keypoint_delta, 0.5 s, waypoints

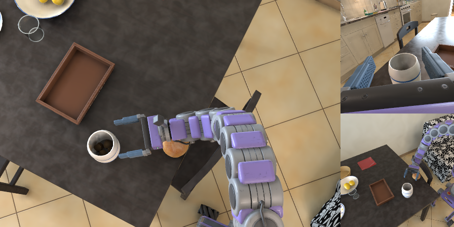R -159 1298 238, -98 9 -17, -17 1 99, 94. Camera 1358, -1 97 24, 100 1 0

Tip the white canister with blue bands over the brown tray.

R434540496500500500501500500
